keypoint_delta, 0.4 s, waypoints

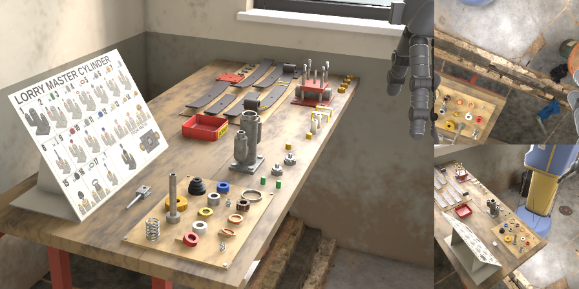R 303 281 785, 0 100 0, -3 0 -100, 152, tips 0 -92 177, 15 90 178, -15 90 178. Base. Camera 629, 1 41 91, 100 -2 0

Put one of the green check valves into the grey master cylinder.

R488507526499501486503501513t500512500i500488500m500488500 B500500500
